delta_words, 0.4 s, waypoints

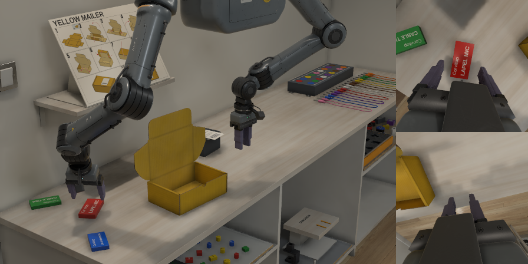R 156 832 2088, 0 100 0, 68 0 74, 35. L -360 899 1824, 4 91 41, 99 0 -11, 84. Base. Camera 969, 0 35 94, 100 1 0

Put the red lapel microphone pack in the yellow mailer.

R right 0 L right 2 down 42 away 18 close 10
